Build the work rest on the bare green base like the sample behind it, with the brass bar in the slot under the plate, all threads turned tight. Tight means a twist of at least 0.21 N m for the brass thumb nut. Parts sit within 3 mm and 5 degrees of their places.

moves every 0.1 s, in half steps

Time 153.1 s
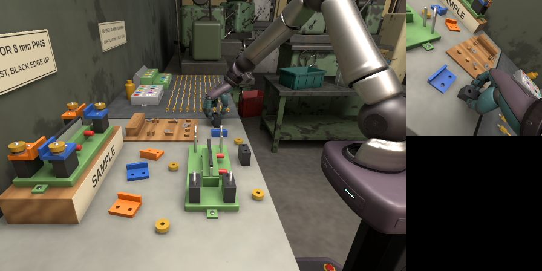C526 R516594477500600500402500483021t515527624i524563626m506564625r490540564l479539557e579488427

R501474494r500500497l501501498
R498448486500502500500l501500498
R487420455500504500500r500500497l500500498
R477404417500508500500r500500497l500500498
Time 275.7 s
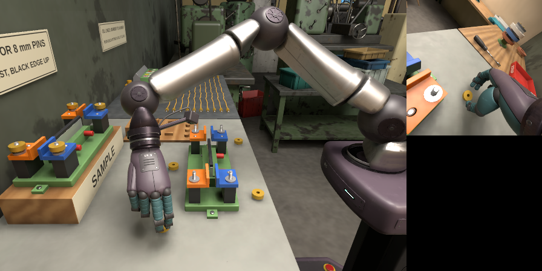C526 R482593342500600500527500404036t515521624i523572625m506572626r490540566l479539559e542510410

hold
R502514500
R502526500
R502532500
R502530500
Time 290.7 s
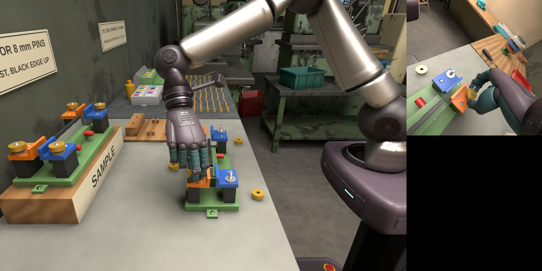C526 R498578360500600501521501402022t515528624i524565625m506565625r490540561l479540555e564487410

R504498501498658502500t502512497i499495498l500501498
R504500501498652502500t502513497r500501497l500501498
R502500500500642502500i499496499l500501498
R504500501500630500500t503513497l500501498
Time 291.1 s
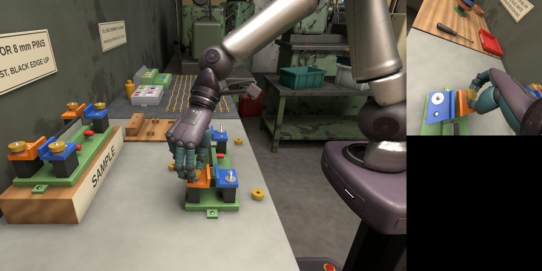C526 R499578360501600501441501420022t514528624i524565625m506564625r490541558l479541553e582475400

R502498500500606502500m500495498r499501499
R502498500500584502500
R502498498500568502500
R502500498500560502500i499494499r500501499l500500499
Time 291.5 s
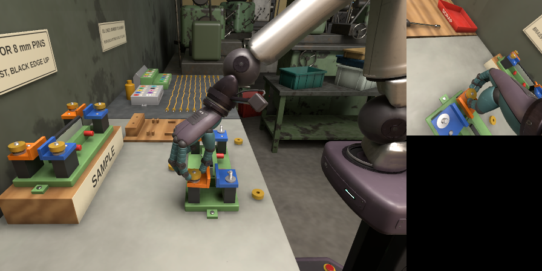C526 R499579360501600501408501461022t514528624i524565625m507565625r490542557l478542552e590471386

R502498498500558502500e522494439
R502500498500556502500
R502500498500556502500e515500444
R502500498500556500500
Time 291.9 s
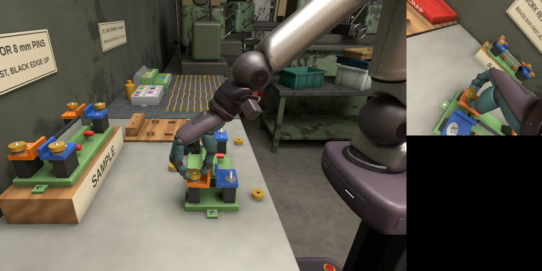C526 R499578360500600500400500492022t514528624i524565626m507565625r490542556l478542551e593470377

R500498498502558500500
R500498498502558500500
R500498498502562500500t504511497i499494498m499493498r500501500
R500500500502582500500
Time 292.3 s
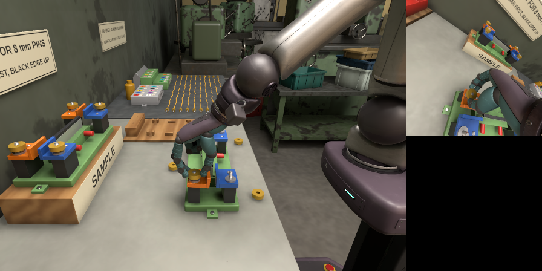C526 R499578360501600499403501524022t514529624i524565626m506565625r490542556l478542551e594471369

R500500500502608500500
R498498500504632501500
R498498498504648501500
R500498498504656501500t503513497m500496499
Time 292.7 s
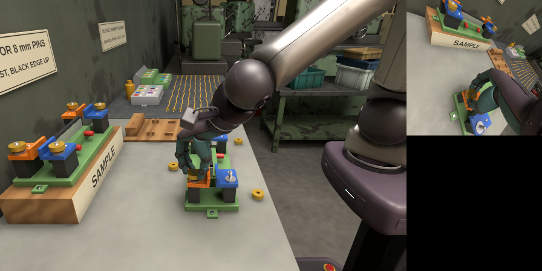C526 R498578360500600499438501579022t515527624i524565625m506564625r490543556l478542551e588475355

R500498498502658500500
R500500498502658500500
R500500500500660498500
R500500500500660498500
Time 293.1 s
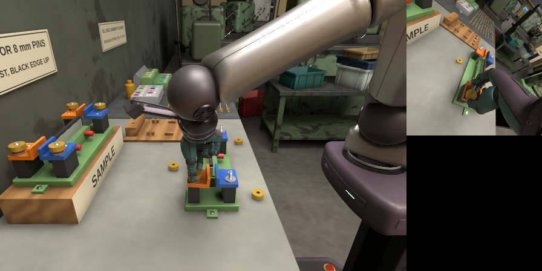C526 R498578360499600500522500598022t514528624i524565625m506564625r490543556l478542551e574487341

R500500500498658498500
R500500500498622498500
R500498500498574498500
R502498500498534498500t504512497m500494498
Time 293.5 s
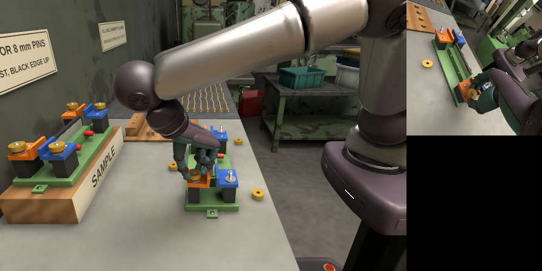C526 R498579360499600501581500559022t514529624i524566625m506565626r490543556l478542551e561497340

hold
hold
hold
Rt502507498i499496499m500496498
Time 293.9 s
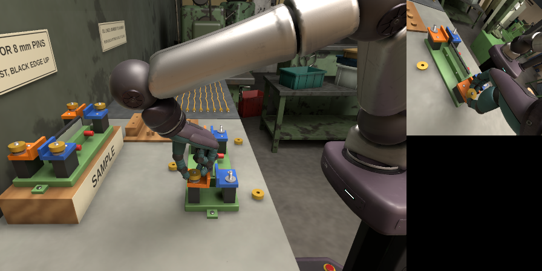C526 R498578360500600500584500554022t515529624i524566625m506565626r490543556l478542551e560497340

R500496502500492500500t500502500i500499500m500499500
R502494502500450500500t500498500i500502500m500502500
R502494500500404500500t500496500i500504500m500504500
R502494500500366500500t500496500i500504500m500504500
